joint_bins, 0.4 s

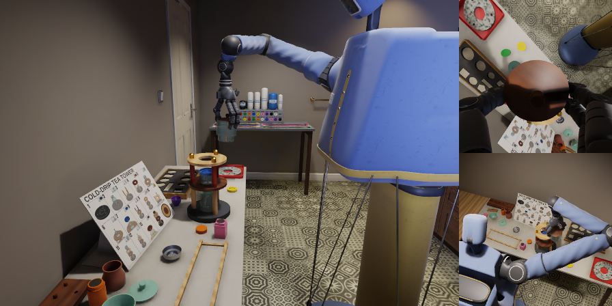R joints 125 57 -113 131 -83 17 31, 570 -322 424, 1 0 -100, -64 77 0, 88, tips 0 -58 177, 15 55 178, -15 51 178. Torso joints 779. Base. Camera 517 1047 661, 2 -96 -27, -100 -2 -1

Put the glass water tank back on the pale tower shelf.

146 87 102 107 160 141 153 124 128 128 128 128 128 128 128 128 128 128 128 128 128
